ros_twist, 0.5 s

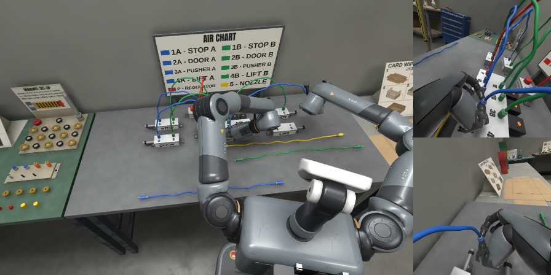R 712 -133 105, 60 31 -74, 29 -94 -16, 1, tips 17 33 108, 25 57 109, 6 45 63, -14 44 55. L 554 222 58, 62 44 -65, 69 -71 17, 2, tips 17 -33 108, 25 -57 109, 6 -46 63, -14 -43 56. Base. Camera -162 186 854, 62 13 -77, 17 -98 -3

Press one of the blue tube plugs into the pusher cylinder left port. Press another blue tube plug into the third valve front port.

right_twist: {linear: {x: 0.000, y: 0.000, z: 0.000}, angular: {x: 0.00, y: 0.00, z: 0.00}}
right_gripper: {position: 0.000}
right_thumb: {thumb_x: 0.000, thumb_y: 0.000, thumb_z: 0.000}
right_index: {index_x: 0.000, index_y: 0.000, index_z: 0.000}
right_middle: {middle_x: 0.000, middle_y: 0.000, middle_z: 0.000}
right_ring: {ring_x: 0.000, ring_y: 0.000, ring_z: 0.000}
left_twist: {linear: {x: -0.011, y: -0.007, z: -0.003}, angular: {x: 0.00, y: 0.02, z: 0.00}}
left_gripper: {position: 0.000}
left_thumb: {thumb_x: 0.003, thumb_y: -0.016, thumb_z: -0.012}
left_index: {index_x: -0.002, index_y: 0.012, index_z: -0.012}
left_middle: {middle_x: 0.000, middle_y: 0.000, middle_z: 0.000}
left_ring: {ring_x: 0.000, ring_y: 0.000, ring_z: 0.000}
cmd_vel: {linear: {x: 0.000, y: 0.000}, angular: {z: 0.000}}
